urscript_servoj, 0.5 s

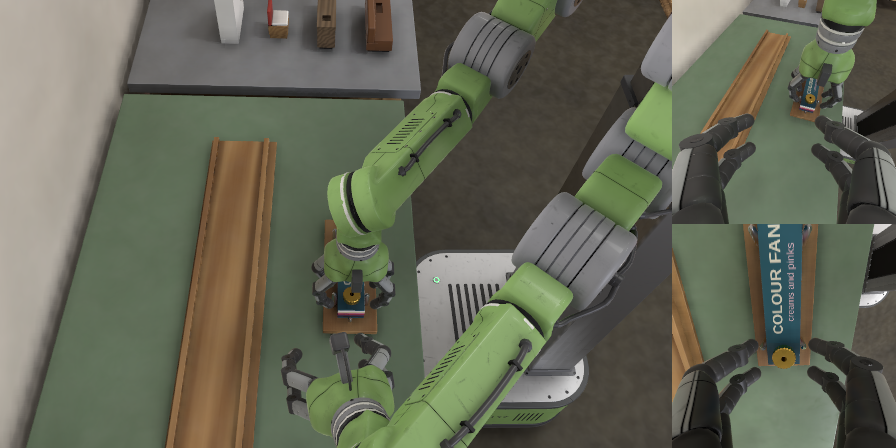R joints -51 22 39 30 36 -112 -92, 420 220 70, 0 0 -100, -100 2 0, 55, tips 19 -36 147, 18 36 147, -18 36 147, -18 -36 147. L joints 47 4 77 13 109 -157 46, 458 384 200, 17 -69 -70, -97 -24 0, 67, tips 18 42 147, 18 -41 147, -18 -42 147, -18 42 146. Torso joints 766. Base. Camera 476 651 931, -3 -55 -84, -100 2 3
servoj([-0.8883, 0.3927, 0.6871, 0.5210, 0.6337, -1.9520, -1.5993]) # right
rq_move(143) # right
set_thumb([0.019, -0.036, 0.147]) # right
set_index([0.018, 0.036, 0.147]) # right
set_middle([-0.018, 0.036, 0.147]) # right
set_ring([-0.018, -0.036, 0.147]) # right
servoj([0.8183, 0.0613, 1.3483, 0.2338, 1.9033, -2.7374, 0.8020]) # left
rq_move(119) # left
set_thumb([0.018, 0.042, 0.147]) # left
set_index([0.018, -0.041, 0.147]) # left
set_middle([-0.018, -0.042, 0.147]) # left
set_ring([-0.018, 0.042, 0.146]) # left
set_torso([0.766])
set_base([0.000, 0.000, 0.0000])

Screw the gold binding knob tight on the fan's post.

servoj([-0.8868, 0.4169, 0.5852, 0.6252, 0.6540, -1.9921, -2.5613]) # right
rq_move(202) # right
set_thumb([0.019, -0.023, 0.146]) # right
set_index([0.018, 0.022, 0.145]) # right
set_middle([-0.018, 0.022, 0.145]) # right
set_ring([-0.018, -0.022, 0.145]) # right
rq_move(118) # left
set_index([0.018, -0.042, 0.147]) # left
set_ring([-0.018, 0.042, 0.147]) # left
